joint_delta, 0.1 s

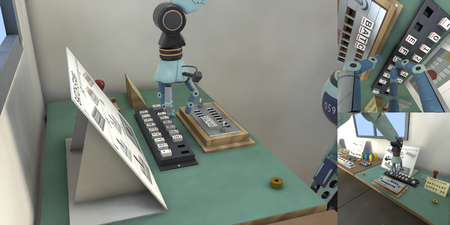R joints 5 42 81 1 49 -2, 571 -51 898, 0 0 -100, 100 -7 0, 28, tips 0 -39 147, 11 7 147, -12 7 147. Torso joints 283. Base. Camera 880 904 1307, -27 -88 -38, -95 32 -5

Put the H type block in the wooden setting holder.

R497546437499517503501t500501500i500500500m500500500
